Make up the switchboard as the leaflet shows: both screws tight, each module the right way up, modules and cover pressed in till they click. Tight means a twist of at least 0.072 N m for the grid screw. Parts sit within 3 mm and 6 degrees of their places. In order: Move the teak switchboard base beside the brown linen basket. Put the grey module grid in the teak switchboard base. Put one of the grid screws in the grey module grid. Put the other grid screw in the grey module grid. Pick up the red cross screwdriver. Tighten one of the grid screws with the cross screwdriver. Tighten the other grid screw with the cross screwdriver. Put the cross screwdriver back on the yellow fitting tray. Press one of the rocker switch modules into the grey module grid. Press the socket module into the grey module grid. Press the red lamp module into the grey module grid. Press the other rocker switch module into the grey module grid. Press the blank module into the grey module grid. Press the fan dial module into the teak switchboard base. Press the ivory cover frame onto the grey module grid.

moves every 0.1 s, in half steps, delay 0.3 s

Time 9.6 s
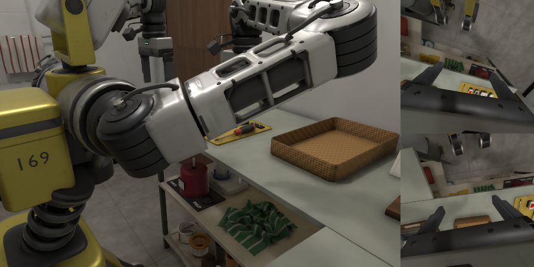C521 R526546423500600500437500578110e547503355 L468540458500600500437500578110e408497496

hold
E510501
E534502
E567504
E599505
E620506
E626507
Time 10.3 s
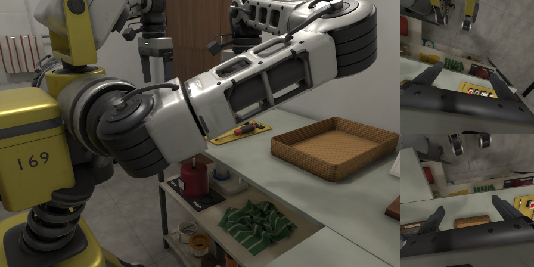C521 R526546423500600500437500578110e547503355 L468540458500600500437500578110e408497496

E614506
E586505
hold
hold
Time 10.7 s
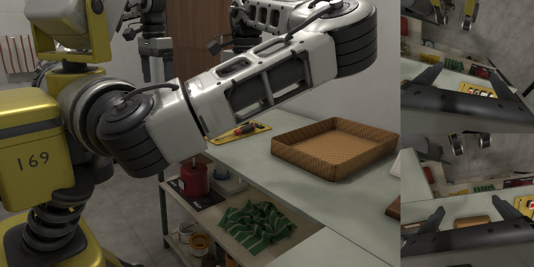C521 R526546423500600500437500578110e547503355 L468540458500600500437500578110e408497496

hold
hold
hold
hold
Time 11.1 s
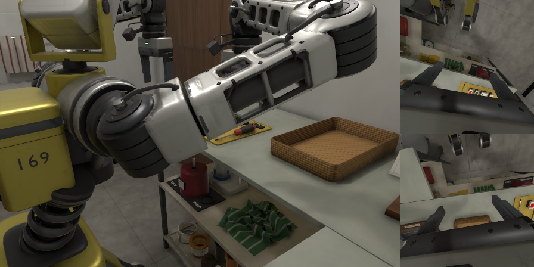C521 R526546423500600500437500578110e547503355 L468540458500600500437500578110e408497496

hold
B501500502
B504500510
B510500523
B518501537
B524501550
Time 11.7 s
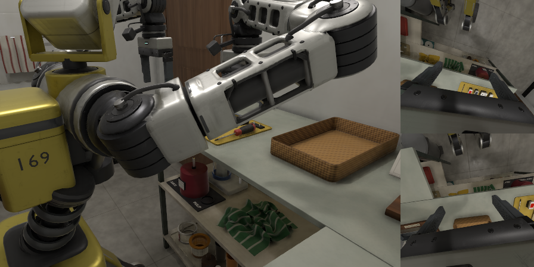C521 R526546423500600500437500577110e547503355 L468539458500600500437500577110e408497496

R500502504 B528501560
R498500502 L498500500 B531502567
B533502572
L498500502 B534502574
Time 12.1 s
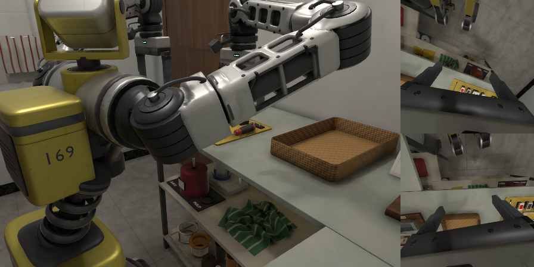C521 R526546440500600500428500569110e554503371 L464540467500600500428500569110e401497497

B533502572
R500500500 B531502566
B527502559
B522502549
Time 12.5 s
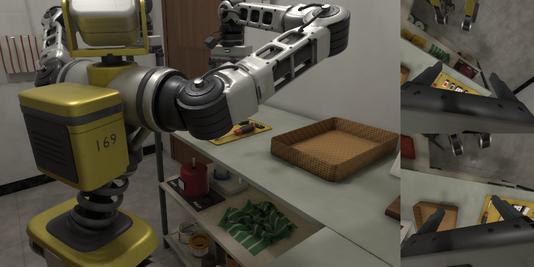C521 R520546468500600500415500552110e563503407 L454539481500600500414500552110e387497497

B516501536
L501500498 B510500522
L503500499
R503500497 B500500498
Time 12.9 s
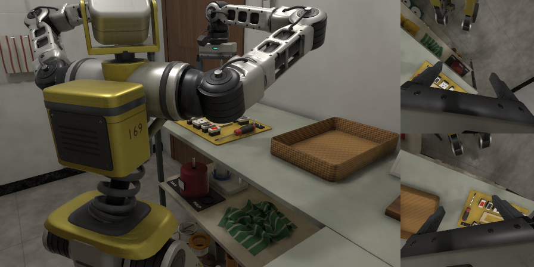C521 R512546489500600500407500537110e564503438 L444540491500600500407500537110e374497495

B500500491
B500500487
B501500482
B501500477
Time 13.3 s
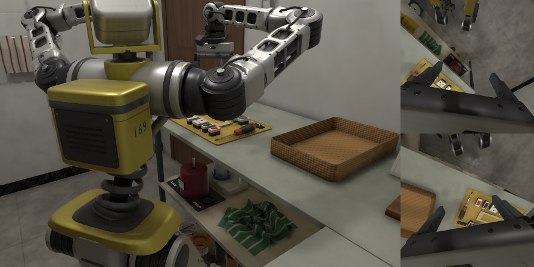C521 R511546491500600500406500535110e564503444 L444540492500600500406500535110e372497494

L502500501 B501500471
L502500501 B501500466
B501500462
B501500457
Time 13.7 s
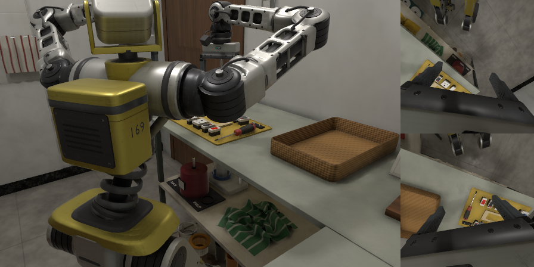C521 R516546488500600500409500541110e566503439 L449540493500600500409500541110e377497499

B501500452
R500500498 B501500448
B502500444
B502500440
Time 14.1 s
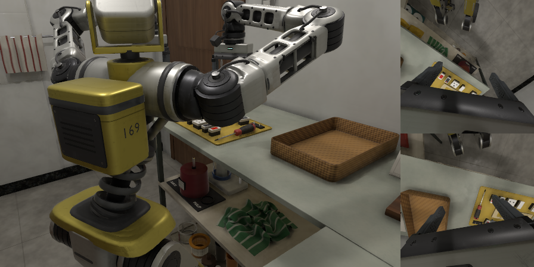C521 R526546481500600500414500551110e569503426 L460540493500600500414500551110e388497508

L502500500 B502500436
B501500433
B501500429
B502499426
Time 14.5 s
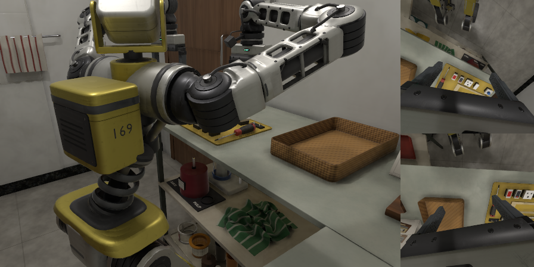C521 R538546468500600500425500566110e571503407 L475540492500600500424500565110e406497518

R502500500 B502499424
B502500422
B502500420
B502500417
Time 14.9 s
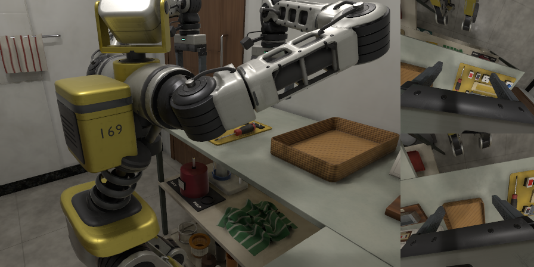C521 R549546449500600500440500580110e568503383 L493540486500600500440500580110e431497526

B502500416
B502500415
B502500414
B502500414
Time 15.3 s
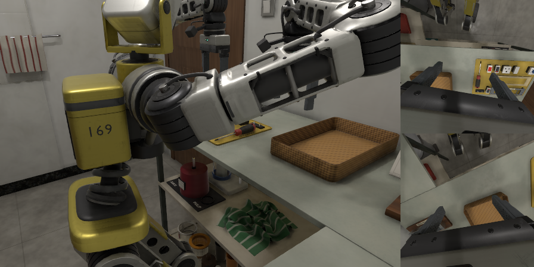C521 R557546425500600500462500592110e560503357 L512540475500600500462500592110e461497529

B502500414
B502500414
B502500414
B502500414
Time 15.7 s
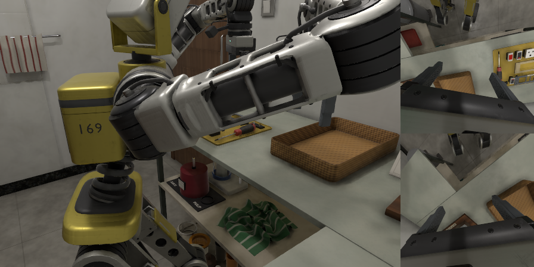C521 R559546399500600500487500599110e544503333 L528540459500600500487500599110e493497525

B502500416
B502499417
B502499419
B502500421
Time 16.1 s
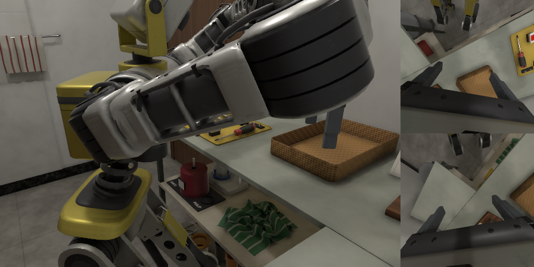C521 R554546377500600500510500600110e522503313 L538540442500600500510500600110e522497512

B502500424
B502500426
B502500429
B502500432
